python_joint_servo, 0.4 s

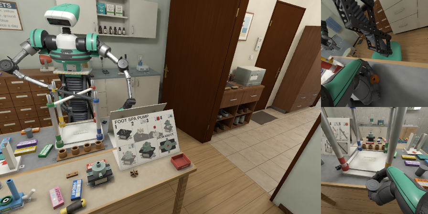R joints 39 44 -100 111 -16 -37 122, 295 20 97, -7 57 -82, 99 12 -1, 20, tips 16 27 124, 24 62 125, 6 62 125, -10 43 56, -22 42 51. L joints 39 58 -91 52 131 -66 -147, 267 434 -4, 1 0 -100, 44 90 0, 11, tips 17 -28 106, 18 -65 107, 6 -44 71, -10 -40 63, -21 -39 57. Torso joints 417. Base. Camera 1582 509 772, -88 19 -44, 17 98 8
right.servo_j([0.684, 0.767, -1.737, 1.939, -0.286, -0.644, 2.135])
right.gripper.move(0.020)
right.move_thumb(0.016, 0.027, 0.124)
right.move_index(0.024, 0.062, 0.125)
right.move_middle(0.006, 0.062, 0.125)
right.move_ring(-0.010, 0.043, 0.056)
right.move_little(-0.022, 0.042, 0.051)
left.servo_j([0.686, 1.017, -1.581, 0.899, 2.279, -1.158, -2.565])
left.gripper.move(0.011)
left.move_thumb(0.017, -0.028, 0.106)
left.move_index(0.018, -0.065, 0.107)
left.move_middle(0.006, -0.044, 0.071)
left.move_ring(-0.010, -0.040, 0.063)
left.move_little(-0.021, -0.039, 0.057)
torso.move(0.417)
base.move(0.000, 0.000, 0.000)

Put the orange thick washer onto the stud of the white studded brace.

right.servo_j([0.684, 0.767, -1.737, 1.940, -0.287, -0.644, 2.135])
right.gripper.move(0.005)
right.move_thumb(0.018, 0.046, 0.119)
right.move_index(0.022, 0.052, 0.122)
right.move_middle(0.006, 0.055, 0.122)
right.move_little(-0.022, 0.042, 0.050)
left.servo_j([0.712, 1.099, -1.576, 1.023, 2.250, -1.153, -2.508])
left.gripper.move(0.000)
left.move_thumb(0.017, -0.033, 0.104)
left.move_index(0.019, -0.057, 0.105)
left.move_middle(0.006, -0.044, 0.066)
left.move_ring(-0.010, -0.040, 0.058)
left.move_little(-0.021, -0.040, 0.053)
